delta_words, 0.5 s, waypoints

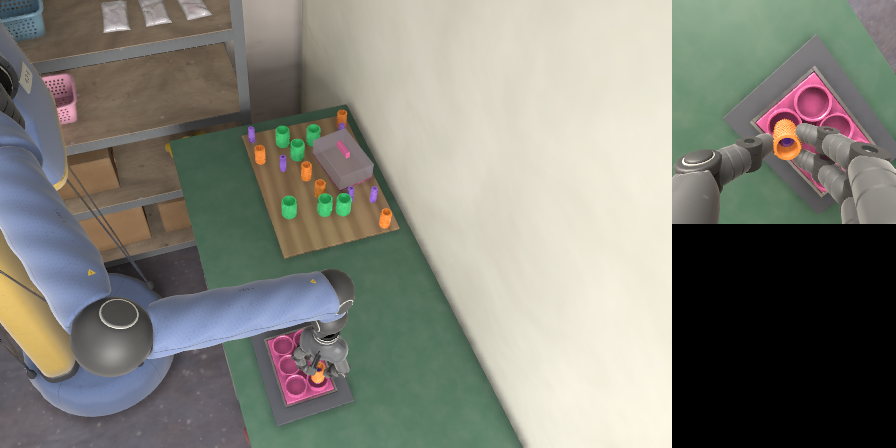R 36 1406 596, -4 100 -1, -91 -3 42, 20, tips 0 -21 176, 15 22 178, -15 21 177. Camera 2363, 4 81 59, 100 -5 0

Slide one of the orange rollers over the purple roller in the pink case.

R down 18 tipaway 0 close 14t500521491i500483494m500484494
